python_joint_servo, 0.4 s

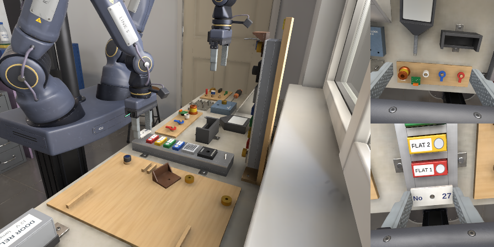R joints -43 42 -8 125 -25 27 61, 299 -16 810, 0 0 -100, 0 -100 0, 57. L joints -10 19 -8 92 -19 71 9, 461 245 1003, 0 0 -100, 0 -100 0, 110. Torso joints 472. Base. Camera 721 -601 1149, -38 83 -40, 90 43 3
right.servo_j([-0.756, 0.741, -0.131, 2.184, -0.432, 0.472, 1.059])
right.gripper.move(0.057)
left.servo_j([-0.177, 0.332, -0.131, 1.612, -0.326, 1.237, 0.166])
left.gripper.move(0.110)
torso.move(0.472)
base.move(0.000, 0.000, 0.000)

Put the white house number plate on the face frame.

right.servo_j([-0.758, 0.776, -0.144, 2.184, -0.440, 0.435, 1.067])
right.gripper.move(0.047)
